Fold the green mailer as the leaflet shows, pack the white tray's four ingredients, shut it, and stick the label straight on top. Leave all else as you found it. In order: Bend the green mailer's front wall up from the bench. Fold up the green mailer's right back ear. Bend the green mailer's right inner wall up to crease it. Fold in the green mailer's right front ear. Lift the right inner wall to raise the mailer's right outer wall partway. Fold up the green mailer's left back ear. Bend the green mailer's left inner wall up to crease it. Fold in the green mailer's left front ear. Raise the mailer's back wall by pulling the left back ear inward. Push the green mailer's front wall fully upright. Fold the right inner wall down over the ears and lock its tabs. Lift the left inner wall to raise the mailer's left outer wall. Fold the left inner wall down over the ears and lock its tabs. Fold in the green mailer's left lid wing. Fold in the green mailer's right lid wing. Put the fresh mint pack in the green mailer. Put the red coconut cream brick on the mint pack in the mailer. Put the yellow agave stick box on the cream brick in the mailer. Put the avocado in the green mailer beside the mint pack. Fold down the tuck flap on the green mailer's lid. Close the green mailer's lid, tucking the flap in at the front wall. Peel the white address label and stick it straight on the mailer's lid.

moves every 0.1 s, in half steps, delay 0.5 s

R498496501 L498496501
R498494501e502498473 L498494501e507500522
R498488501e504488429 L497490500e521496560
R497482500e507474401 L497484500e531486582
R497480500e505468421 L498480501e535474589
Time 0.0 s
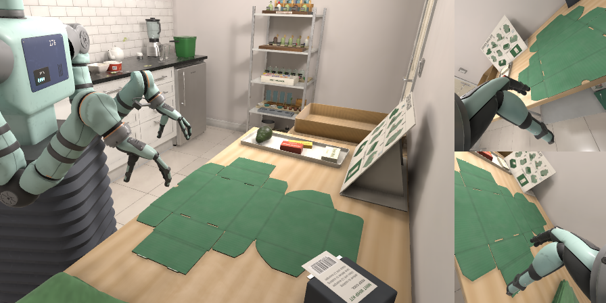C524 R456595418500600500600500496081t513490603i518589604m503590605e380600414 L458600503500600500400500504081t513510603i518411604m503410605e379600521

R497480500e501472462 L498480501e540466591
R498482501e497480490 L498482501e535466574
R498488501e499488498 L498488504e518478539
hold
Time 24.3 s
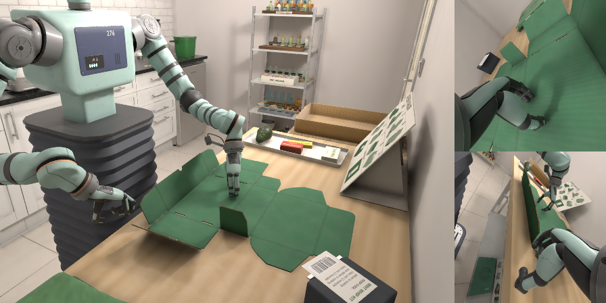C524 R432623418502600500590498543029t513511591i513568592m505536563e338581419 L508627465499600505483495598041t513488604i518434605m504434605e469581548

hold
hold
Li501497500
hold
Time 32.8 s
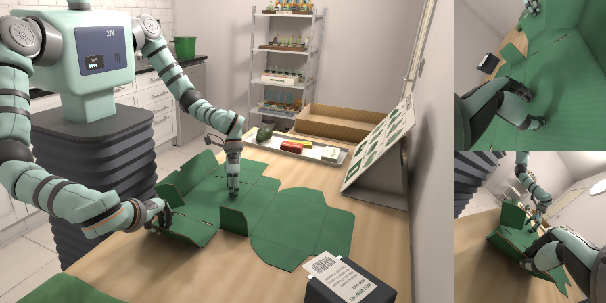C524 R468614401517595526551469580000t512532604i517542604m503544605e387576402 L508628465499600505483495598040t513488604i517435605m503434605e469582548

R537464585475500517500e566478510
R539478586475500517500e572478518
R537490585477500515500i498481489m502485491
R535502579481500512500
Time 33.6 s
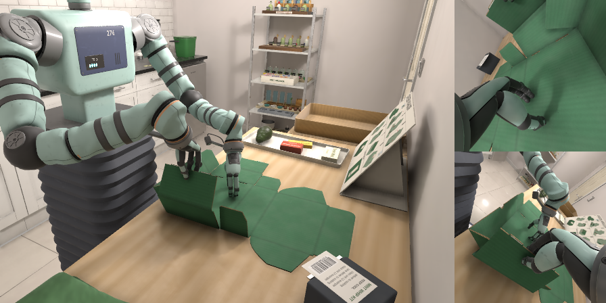C524 R482595431492599488553515584000t512534603i518543605m503545606e407566402 L508628465499600505483495598041t513488604i518434605m504434605e469581548

R465490421521500489500e431518462
R459496408525500486500t506527485m502484490e422522467
R459506411520502487500 L501508504m500500501
R463516420515502491500 L502492506
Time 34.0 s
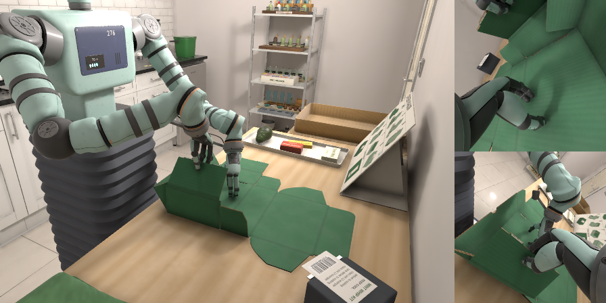C524 R486596440488597480552523582000t512535603i517543605m502545606e414564406 L508628465499600505483495598041t513488604i518434605m504433605e469581548

R470522435511500494500 L502472506i500499500
R482512463 L500446503i500501499
R493502490 L498438504m500501499
L498458504
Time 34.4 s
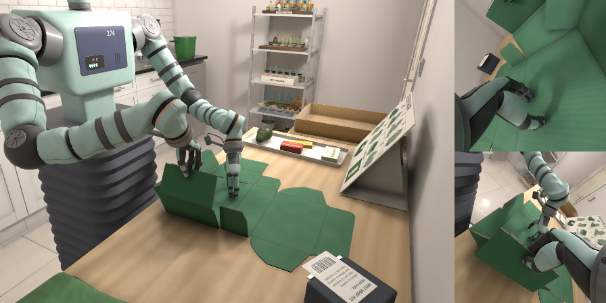C524 R478596423498600495553506584000t512535603i517543604m503545606e399568399 L508627465499600505483495598041t513488604i518434606m503434606e469581548

L497484502
hold
R498498501
hold
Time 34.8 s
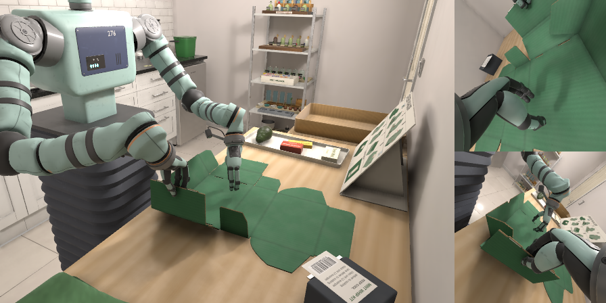C524 R474599413500600500553500585000t512534603i517542604m504544605e393569397 L508619466499600507483493598041t513488604i517434605m503434606e471580549

hold
hold
R497496502t506529484i499482490m501484490
hold
hold
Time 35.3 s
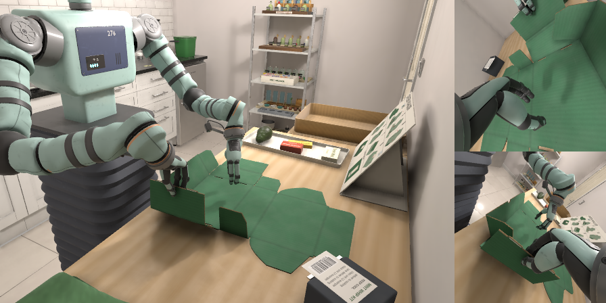C524 R474599413500600500553500585000t512534603i517542604m504544605e393569397 L508617466498600507483493598041t513488604i517434605m503434605e471580549

hold
Li500499500m500501500
Lt500505501i499493501m500509496
Lt500513501i498485501m501522483
Lt500519499i496481499m501527467
Rm501483489 Lt500518498i496484498m501518467
Li498491498m500508478
Li499496499m501502491
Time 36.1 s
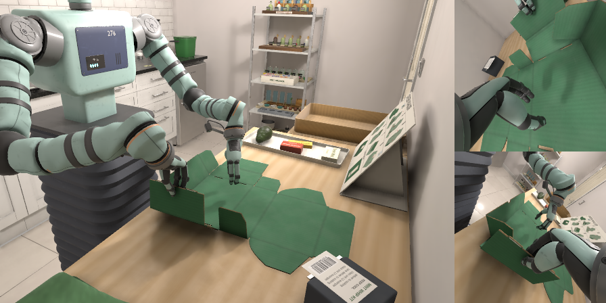C524 R474599413500600500553500585000t512533603i517542604m503544605e392569397 L508617466498600507483493598041t513489605i517432605m503437605e471580549

Lm501501495
Lm501500496
R498496501t503516494i500491496m500491495 L515496513496502498500t500492500i499505501
R498496497t500499500i500499500m500499500 L548496533489504499500t500488497i499511497
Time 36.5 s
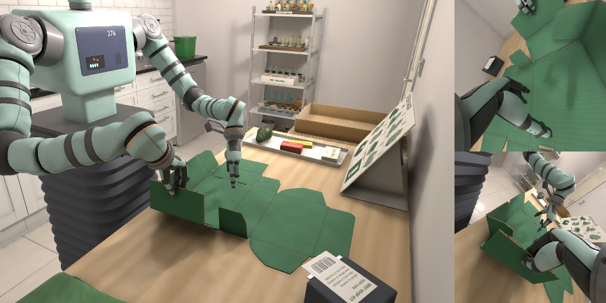C524 R474599413500600500553500585000t512533603i517542604m504544605e392569397 L508617466498600507483493598059t513509604i513412604m505463569e471580549

R496496495i500501500m500501500 L575496551482506499500t500488493i500512493m500500499
R498496497t500499500i500502500m501502500 L588496559478508497500t500488488i500510489
R496490498t500499499i500502499m500502499 L592506563480508497500t500490489i500509488
R496476498i500503500m500503500 L589520563486506498500t500493499i501505500m500500499
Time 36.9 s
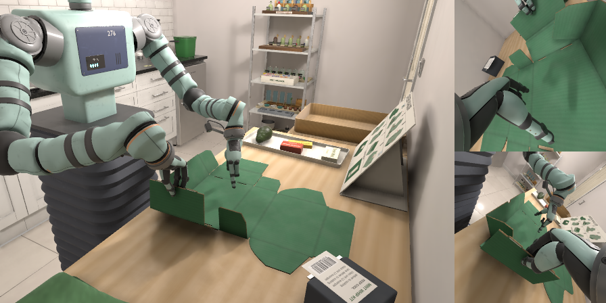C524 R474599413500600500553500585000t512533604i517542604m503544605e393569397 L509617466499600506484494598058t513509604i513413605m506464563e472580550

R496464498502500499500t501492500i499509501m500510500 L574528554492502496500t500500499i500500498m499500500
R495454496505500496500t501487501i500515501m500514500 L553528543498500497500t500499499i500499500
R504460515503506498500t501482501i500519501m500514500 L532522528t500491497i501509496m500500499
R521478554498518501500t500481501i501520500m500516500e522508516 Lt500499498i500500498m501500500
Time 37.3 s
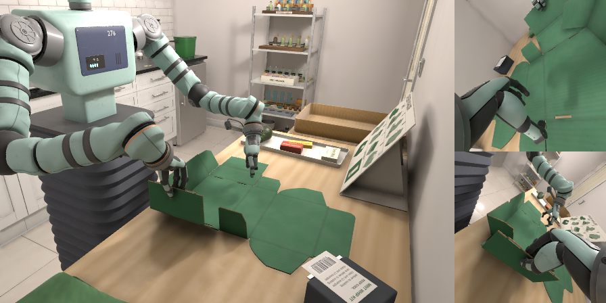C524 R473599412500600500554500584003t512530604i518544604m503546606e392568396 L528617478500600492489508599033t513492593i513429595m506464563e477576556

R536492583496528505500t500484500i500517500m500517500e535520529 L501500504t500500499i500500499
R541496592495532504500i500511500e542516531 Li500498499m500500501
R541504589495532504500e541516534 Lt500502499i500500499
R537510578497532502500e540516540 Li500500499
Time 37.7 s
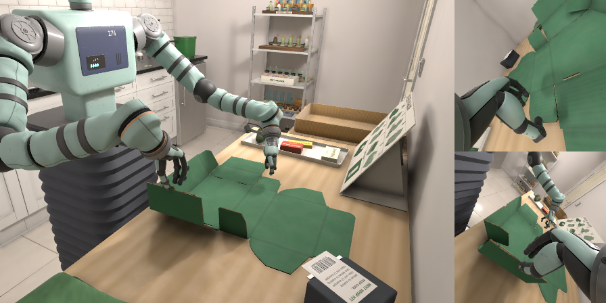C524 R474591413502600501555498583028t513519604i517558605m503559605e392565393 L541624487500599488490512599028t513488592i513432594m505464562e481572555

R534520564497532502500e535520542
R534526557498534501500
R532534551498534501500
R529540544497534502500
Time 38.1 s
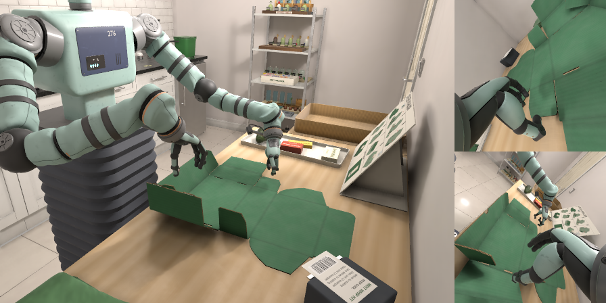C524 R482591431498600498573503569059t513504604i517575606m503575605e400568400 L542624487501599488490512599027t513488591i513433592m505464563e481572554

R522554536498526501500
R513572523500514500500
R503576510
R498564501
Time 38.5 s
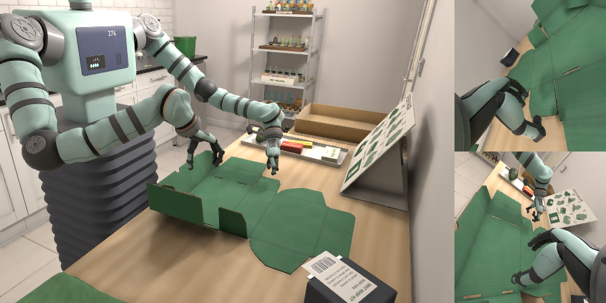C524 R490597444495600497588506548060t513503604i517576606m503576605e407573409 L541624487501599488490512599028t513489590i513433592m505464563e481572554

R496542498
hold
R497502500
hold
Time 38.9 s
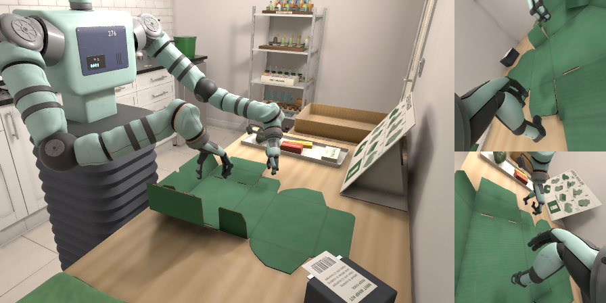C524 R494611450493600497593507536060t513503604i517576606m503576605e408578417 L542624488501599488490512599028t513489590i513433592m505464563e481572554

hold
hold
hold
R497496500
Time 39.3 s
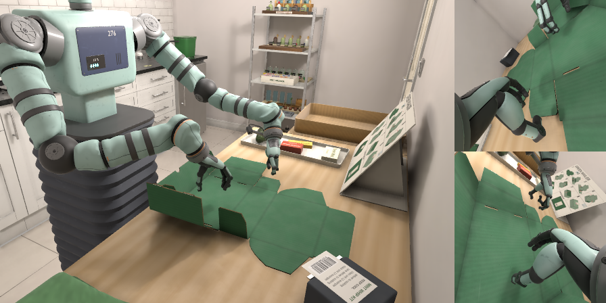C524 R494617450493600497593507536060t513503604i517576606m503576605e407579418 L542624487501599488490512599028t513489590i513433592m505464563e481572554

hold
R499496498
hold
R497496500
R497502500 L497500500
R496524495 L496518495
R497544492 L494534489
R498546494 L495532491
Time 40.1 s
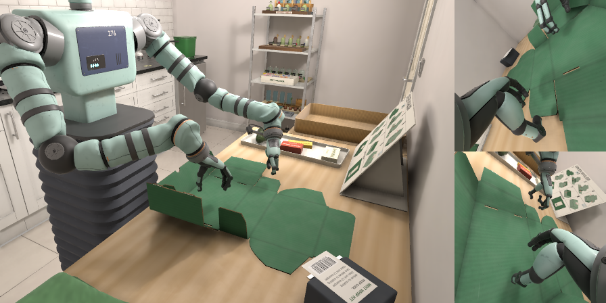C524 R494617450494600497593507536060t513503604i517576606m503576605e407579418 L542624487501599488490512599028t513489590i513433592m505464563e481572554

R498536497 L496522495
R496524501 L492512493
R496516501 L491504489
R497514500 L492502486
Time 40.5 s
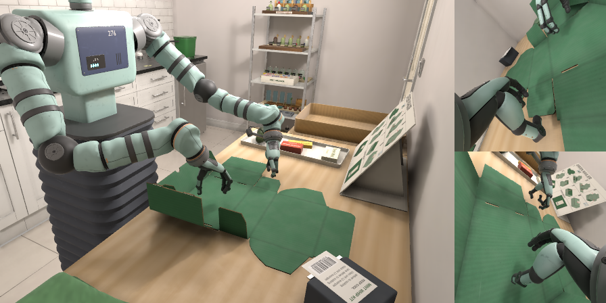C524 R494622449493600497593507537060t513503604i517576606m503576605e406580419 L541629486501599488490512599028t513489590i513433592m505464563e481572552

Ri501500500 L492500486
L495492486t503499500
Rm501501501 L496484488t505498500
Ri502502500 L494474489
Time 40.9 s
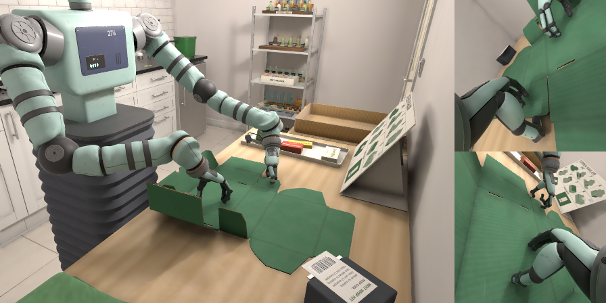C524 R494627448495600497593506536060t513503604i517576605m503576605e405581420 L541631485501599488490512599028t511489590i513433592m505464563e481571549

Ri502503500m501503501 L494468489t506496499
L491464485t506495498
Ri502504500m501504501 L489460479
L485458471t506495498
